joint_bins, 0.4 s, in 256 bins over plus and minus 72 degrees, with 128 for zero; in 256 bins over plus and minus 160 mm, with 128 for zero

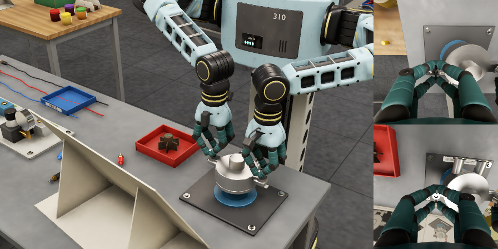R joints 112 7 -118 82 -63 70 156, 479 9 125, 0 0 -100, 2 100 0, 0, tips 18 -5 130, 19 8 130, -19 7 130, -19 -7 130. L joints 104 37 -107 95 -80 80 -43, 499 149 124, 0 0 -100, -14 -99 0, 0, tips 19 7 130, 19 -6 131, -19 -7 130, -19 7 130. Torso joints 678. Base. Camera 1302 406 756, -74 -42 -52, -49 87 -1

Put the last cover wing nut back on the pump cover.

132 130 131 133 125 128 118 3 128 104 143 128 162 154 128 161 154 128 96 153 130 127 130 123 135 135 140 3 128 152 141 128 95 155 128 95 154 128 161 154 128 128 128 128
